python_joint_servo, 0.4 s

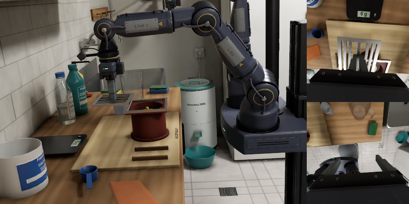R joints -84 14 -86 69 -6 109 -4, 366 -254 363, 0 0 -100, 0 -100 0, 110. L joints -2 35 -10 54 -14 89 -7, 569 321 183, 1 0 -100, -3 -100 0, 8. Torso joints 498. Base. Camera 339 1461 491, 8 -96 -28, -99 -6 -8
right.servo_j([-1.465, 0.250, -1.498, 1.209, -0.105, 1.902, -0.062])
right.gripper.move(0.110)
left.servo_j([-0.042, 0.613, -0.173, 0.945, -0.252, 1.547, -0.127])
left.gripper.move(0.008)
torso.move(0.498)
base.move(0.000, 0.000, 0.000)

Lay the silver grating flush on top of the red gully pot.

right.servo_j([-1.461, 0.252, -1.496, 1.209, -0.104, 1.900, -0.063])
left.servo_j([-0.180, 0.383, -0.170, 1.367, -0.290, 1.408, 0.059])
left.gripper.move(0.000)
